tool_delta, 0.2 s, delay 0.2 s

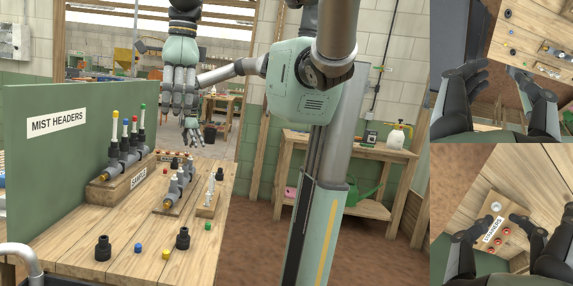R -94 392 1631, 2 100 -2, 61 -3 -79, 27, tips 0 -24 145, 23 102 129, 0 21 147, -23 102 129. L -76 85 691, 1 100 0, -14 0 99, 47, tips 0 33 144, 23 -31 147, 0 -31 147, -23 -31 147. Base. Camera 483, 3 22 97, 99 -12 0

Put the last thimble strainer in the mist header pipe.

R505489507501500486501t500499500i500500500m500500500r500500500 L503499501500500500501t500500500i500499499m500499499r500499499 B500500500
